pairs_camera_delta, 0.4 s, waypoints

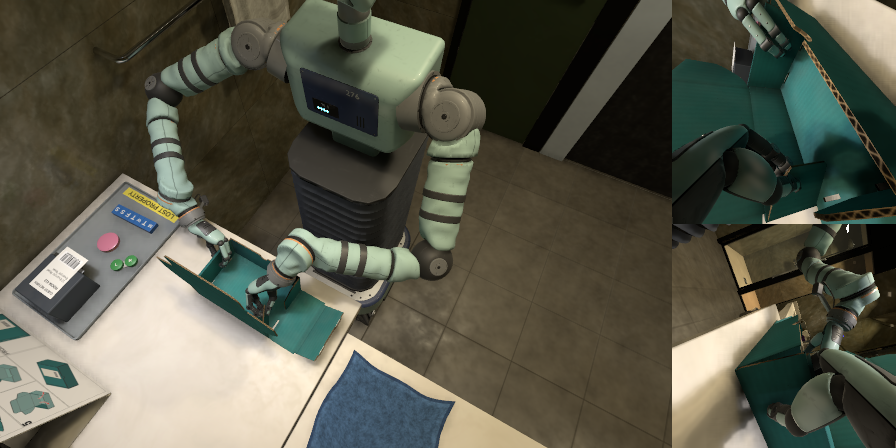R -295 95 995, 5 88 48, 85 22 -49, 4, tips 12 32 103, 18 48 104, 4 50 103. L -167 203 907, 3 88 47, 100 1 -7, 0, tips 13 -34 104, 18 -44 105, 3 -43 104. Base. Camera 1757, -2 -49 -87

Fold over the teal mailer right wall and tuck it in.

R: position x=+3 y=+10 z=+16 rotation rx=-0.2 ry=+0.3 rz=-0.6 grip=-4 thumb thumb_x=+2 thumb_y=+7 thumb_z=-3 index index_x=+0 index_y=-3 index_z=-1 middle middle_x=+0 middle_y=-1 middle_z=+0 | L: position x=+1 y=+4 z=+3 rotation rx=+0.3 ry=+0.3 rz=-0.1 thumb thumb_x=+2 thumb_y=-30 thumb_z=-17 index index_x=-3 index_y=+24 index_z=-15 middle middle_x=+1 middle_y=+6 middle_z=-3 | base forward=+0 left=+0 turn_left=+0.0
